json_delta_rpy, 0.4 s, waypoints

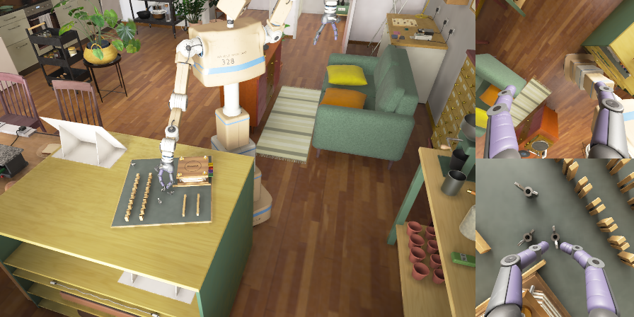R 407 -610 38, 14 -27 -95, -89 -46 0, 18, tips 0 -18 146, 0 17 146. L 339 424 615, 0 0 -100, 0 -100 0, 126, tips 0 75 146, 0 -74 147. Base. Camera 1720 -840 1241, -69 35 -63, 46 89 -1

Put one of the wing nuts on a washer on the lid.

{"right": {"position": {"x": -0.4, "y": 0.0, "z": -8.3}, "rotation": {"roll": -0.1, "pitch": -0.1, "yaw": 0.1}, "thumb": {"thumb_x": 0.0, "thumb_y": -0.2, "thumb_z": 0.1}, "index": {"index_x": 0.0, "index_y": 0.4, "index_z": 0.1}}, "left": {"position": {"x": -0.4, "y": -0.1, "z": 0.2}}, "base": {"forward": -0.1, "left": -0.1, "turn_left": 0.0}}
